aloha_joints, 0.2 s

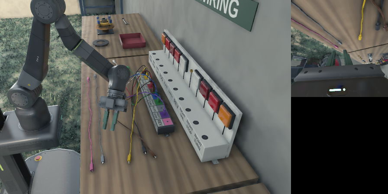R joints 13 34 101 -46 66 -48, 418 -283 883, -32 -60 -73, 88 -47 -1, 24. Torso joints 343. Base. Camera 407 -982 1520, 19 79 -58, 97 -23 0
[0.235, 0.600, 1.763, -0.798, 1.159, -0.843, 0.22, 0.343, 0.000, 0.000, 0.000]

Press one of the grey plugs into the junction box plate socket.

[0.312, 0.609, 1.953, -1.155, 0.959, -0.728, 0.22, 0.343, 0.000, 0.000, 0.000]
